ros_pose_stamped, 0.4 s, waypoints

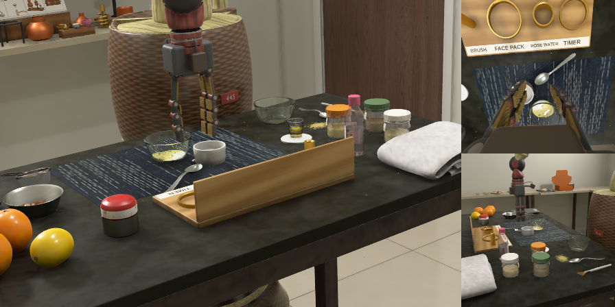R 467 -340 93, 0 0 -100, -19 -98 0, 55. Camera 1656 -1291 540, -71 63 -32, 68 73 -6
pose: {position: {x: 0.4671, y: -0.3403, z: 0.0927}, orientation: {x: 0.995, y: -0.096, z: 0.001, w: 0.000}}
gripper: {position: 0.0552}

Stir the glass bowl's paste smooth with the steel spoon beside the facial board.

pose: {position: {x: 0.4847, y: -0.3815, z: 0.0903}, orientation: {x: 0.935, y: -0.354, z: 0.004, w: 0.001}}
gripper: {position: 0.0295}
